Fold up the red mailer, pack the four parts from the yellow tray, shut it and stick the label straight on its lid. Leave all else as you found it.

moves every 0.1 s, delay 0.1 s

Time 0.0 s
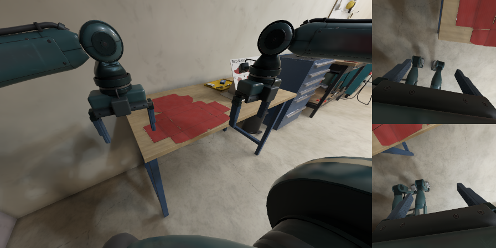C536 R548558331500600500590500543110e610508290 L461558316500600500591500542110e405516268 E475536

hold
E505508
E515525
E525540
E525541
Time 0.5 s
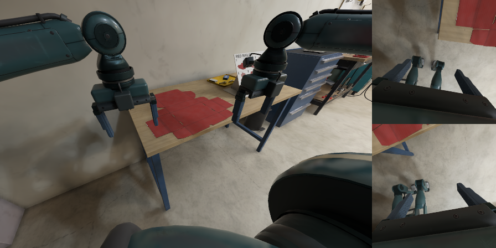C539 R552557330500600500592500540110e612506287 L464557318500600500592500539110e406515272 E477539

hold
hold
hold
hold
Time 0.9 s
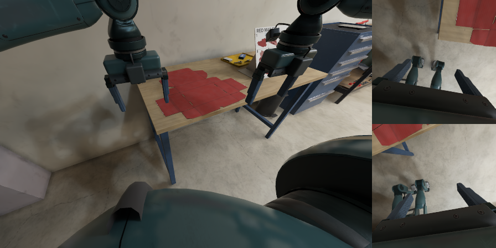C546 R559555327500600500594500533110e616504279 L471554321500600500595500532110e410512280 E481546

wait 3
R500498500 L500498500
R500493500e500493500 L500493500e500493500
R500486500e500485500 L500486500e500485500
R500479500e500479500 L500479500e500479500
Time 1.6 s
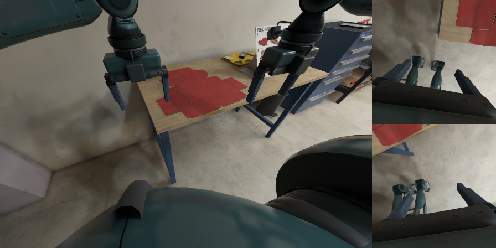C546 R559554327500600499594500533110e616504279 L471554321500600500595500532110e410512280 E481546

R500474500e499477499 L500474500e501477500
R500475500e499478499 L500475500e501478500
R500479500e500480500 L500479500e500480500
R500480500e500480500 L500480500e500480500
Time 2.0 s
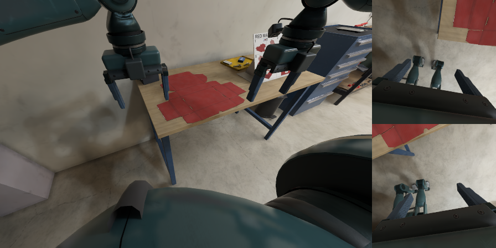C546 R559553327500600500594500533110e616503279 L471552321500600500595500532110e410511280 E481546

R500481500e500480500 L500480500e500480500
R500481500e500480500 L500480500e500480500
R500481500e500480500 L500481500e500480500
R500481500e500481500 L500482500e500481500
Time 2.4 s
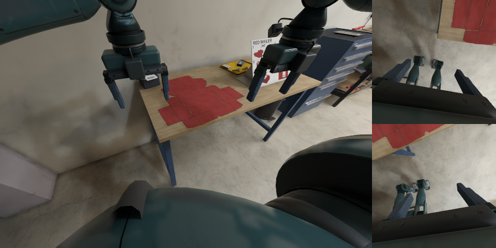C546 R559553327500600500594500533110e616503279 L471552321500600500595500532110e410511280 E481546

R500484500e501483501 L500485500e499483501
R500491500e502488501 L500491500e499488501
hold
hold
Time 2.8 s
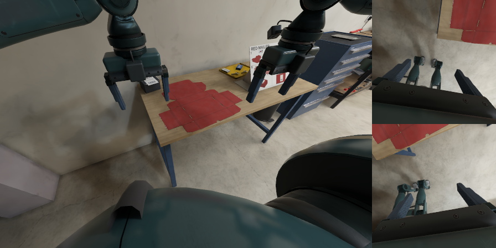C546 R559554327500600500594500533110e616504279 L471554321500600500595500532110e410512280 E481546

hold
hold
hold
B501499500
B502496501
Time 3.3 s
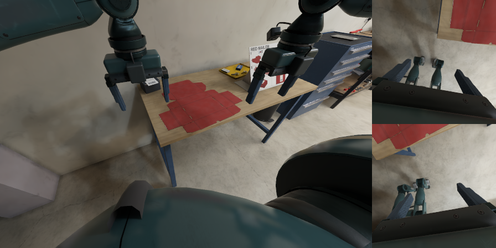C546 R559555327500600500594500533110e616504279 L471554321500600500595500532110e410512280 E481546

B503493502
B505489503
B507486504
B508482505
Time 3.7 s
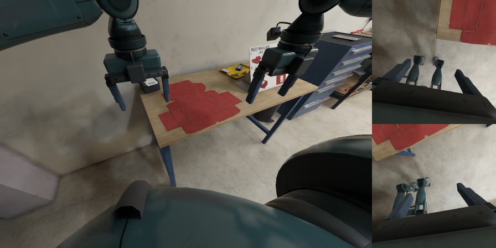C546 R559555327500600500594500533110e616504280 L471554321500600500595500532110e410512280 E481546

B509479506
B511476506
B513473507
B514471508
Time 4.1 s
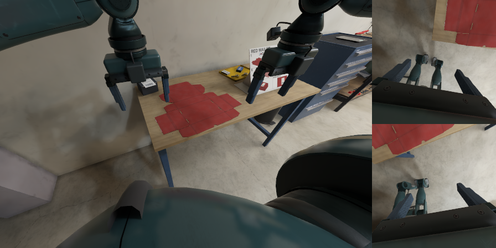C546 R559555327500600500594500533110e616504280 L471554321500600500595500532110e410512280 E481546

B515469509
B516467509
B516465510
B517463510
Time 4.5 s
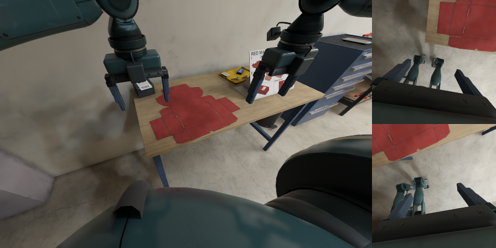C546 R559555327500600500594500533110e616504280 L471554321500600500595500532110e410512280 E481546

B518462510
B518461510
B519461511
B519460511
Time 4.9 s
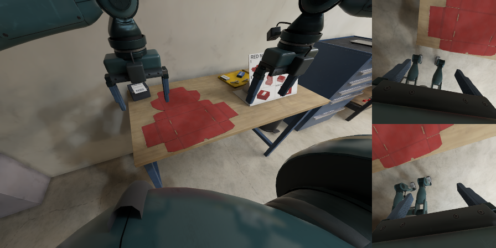C546 R559555327500600500594500533110e616504279 L471554321500600500595500532110e410512280 E481546

B519460511
B518460511
B518462511
B518463510
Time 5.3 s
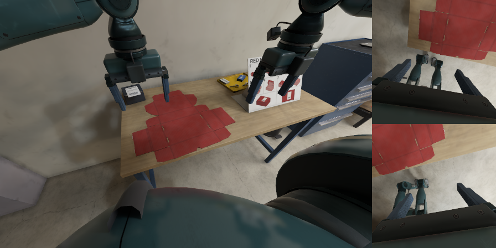C546 R559555327500600500594500533110e616504279 L471554321500600500595500532110e409512280 E481546

B517464510
B516465509
B516467509
B515469508
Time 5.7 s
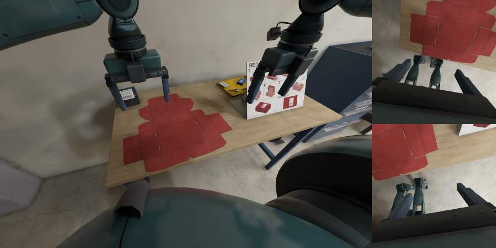C546 R559555327500600499594500533110e616504279 L471554321500600500595500532110e410512280 E481546

B513472508
B512474507
B511477506
B509480506
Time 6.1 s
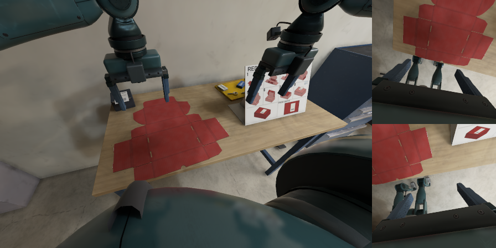C546 R559555327500600500594500533110e616504279 L471554321500600500595500532110e410512280 E481546

B507484505
B506487504
B505490502
B503493502
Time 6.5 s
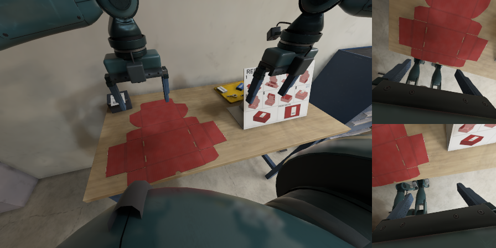C546 R559555327500600500594500533110e616504279 L471554321500600500595500532110e410512280 E481546

hold
hold
hold
hold
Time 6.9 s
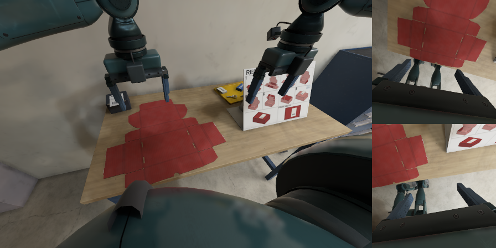C546 R559555327500600500594500533110e616504279 L471554321500600500595500532110e410512280 E481546

hold
hold
R501500500500501500500
R504501502500502501500
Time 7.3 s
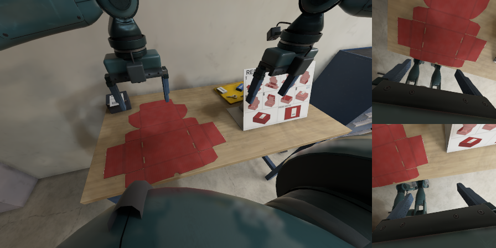C546 R559555327500600500594500533110e616504279 L471554321500600500595500532110e410512280 E481546

R507502504500503503500
R510504505500505504500e508512495
R512506505500507504500e509514494
R513508506500507505500e510519495
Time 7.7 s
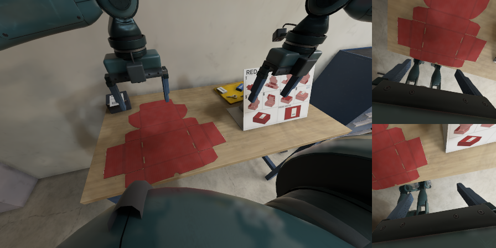C546 R563556329495600500596505526110e619509278 L471554321500600500595500532110e410512280 E481546

R513511508500508506500e511524496
R513514509499508507500e510527497
R510517509498508507500e509531500
R506520509498507507500e507534503
